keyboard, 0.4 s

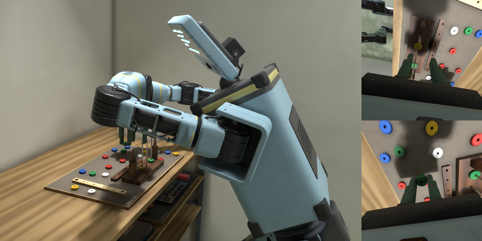R -209 485 1396, -1 100 0, 94 1 -35, 25. L -136 416 1234, -1 100 0, -94 -1 35, 38. Base. Camera 573, 1 26 96, 100 -5 0

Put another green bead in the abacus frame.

R> d54 r48 s38 x25 L> a65 f35 s16
